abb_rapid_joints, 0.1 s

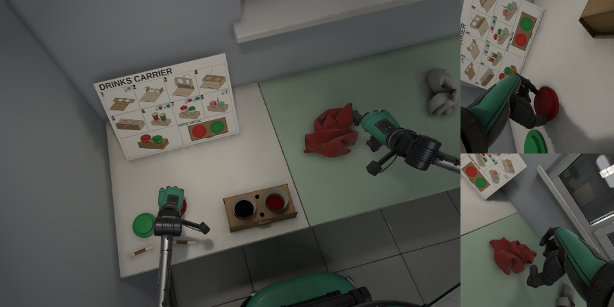R joints 59 67 -60 123 35 -61 45, 528 -221 217, 27 -10 -96, 94 24 24, 31, tips 16 15 107, 16 78 108, 6 43 74, -10 40 66, -21 39 60. L joints 12 46 -15 95 33 -49 -10, 532 375 23, 14 31 -94, -92 38 -1, 33, tips 15 -13 124, 15 -79 126, 6 -44 70, -10 -40 62, -21 -40 56. Torso joints 276. Base. Camera 189 211 1035, 42 -6 -90, -25 -97 -5
T_ROB_R: MoveAbsJ [58.7,67.1,-59.9,123.0,35.2,-60.7,45.1], vmax, fine, tool0;
T_ROB_R: g_MoveTo 30.6;
T_ROB_R: Set_thumb [16.1,15.3,107.3];
T_ROB_R: Set_index [16.0,78.3,107.8];
T_ROB_R: Set_middle [6.2,43.4,74.2];
T_ROB_R: Set_ring [-10.0,40.1,66.1];
T_ROB_R: Set_little [-21.5,39.2,59.6];
T_ROB_L: MoveAbsJ [12.0,46.3,-14.9,95.1,32.9,-49.2,-10.1], vmax, fine, tool0;
T_ROB_L: g_MoveTo 33.4;
T_ROB_L: Set_thumb [14.6,-12.7,124.4];
T_ROB_L: Set_index [15.2,-78.7,125.6];
T_ROB_L: Set_middle [6.3,-43.6,69.9];
T_ROB_L: Set_ring [-9.8,-40.2,62.2];
T_ROB_L: Set_little [-21.0,-39.9,56.1];
Set_torso [276.1];
Set_base [0.0,0.0,0.0];

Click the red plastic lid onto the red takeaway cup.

T_ROB_R: MoveAbsJ [58.7,67.0,-59.9,122.9,35.2,-60.7,45.1], vmax, fine, tool0;
T_ROB_R: g_MoveTo 30.4;
T_ROB_R: Set_thumb [16.0,15.4,107.3];
T_ROB_R: Set_index [16.1,78.2,107.8];
T_ROB_R: Set_middle [6.2,43.3,74.2];
T_ROB_R: Set_ring [-10.1,40.1,66.1];
T_ROB_R: Set_little [-21.2,39.2,59.7];
T_ROB_L: MoveAbsJ [12.0,46.3,-14.9,95.1,32.9,-49.1,-10.2], vmax, fine, tool0;
T_ROB_L: g_MoveTo 18.6;
T_ROB_L: Set_thumb [15.6,-28.2,122.9];
T_ROB_L: Set_index [16.2,-63.2,123.0];
T_ROB_L: Set_middle [6.3,-43.6,66.9];
T_ROB_L: Set_ring [-9.8,-40.2,59.2];
T_ROB_L: Set_little [-20.7,-39.9,54.8];
Set_base [0.1,0.0,0.0];
